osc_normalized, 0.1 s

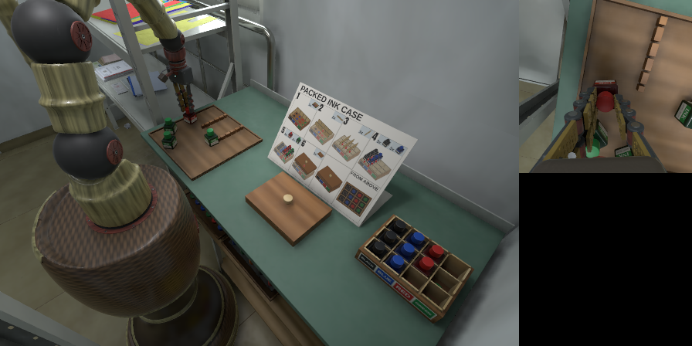R 288 510 90, 0 1 -100, 58 -81 -1, 25. Base. Camera 231 -543 715, 23 66 -72, 94 -35 -2

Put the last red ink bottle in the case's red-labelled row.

[0.003, -0.012, 0.142, 0.000, 0.000, 0.000, 0.77, 0.000, 0.000, 0.000]
